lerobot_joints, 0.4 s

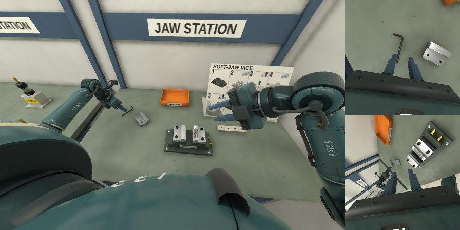R joints 48 25 -34 126 -113 91 100, 407 -14 253, 26 66 -70, -37 -60 -71, 31. L joints 9 55 3 92 -117 80 -19, 470 477 60, 38 -13 -92, -32 -95 0, 32. Torso joints 392. Base. Head 20 46. Camera 105 28 520, 65 24 -72, 35 -94 0
{"right_j1.pos": 47.7, "right_j2.pos": 25.0, "right_j3.pos": -34.2, "right_j4.pos": 125.8, "right_j5.pos": -112.8, "right_j6.pos": 90.9, "right_j7.pos": 100.4, "right_grip.pos": 28, "left_j1.pos": 8.8, "left_j2.pos": 55.4, "left_j3.pos": 3.3, "left_j4.pos": 91.8, "left_j5.pos": -117.0, "left_j6.pos": 80.3, "left_j7.pos": -18.9, "left_grip.pos": 29, "t1.pos": 391.5, "forward.pos": 0.0, "left.pos": 0.0, "turn_left.pos": 0.0, "pan.pos": 20.2, "tilt.pos": 46.0}

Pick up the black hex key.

{"right_j1.pos": 47.7, "right_j2.pos": 25.0, "right_j3.pos": -34.2, "right_j4.pos": 125.8, "right_j5.pos": -112.7, "right_j6.pos": 90.9, "right_j7.pos": 100.4, "right_grip.pos": 28, "left_j1.pos": 8.8, "left_j2.pos": 55.2, "left_j3.pos": 3.1, "left_j4.pos": 91.5, "left_j5.pos": -117.2, "left_j6.pos": 79.8, "left_j7.pos": -19.0, "left_grip.pos": 29, "t1.pos": 391.5, "forward.pos": 0.0, "left.pos": 0.0, "turn_left.pos": 0.0, "pan.pos": 20.2, "tilt.pos": 46.0}
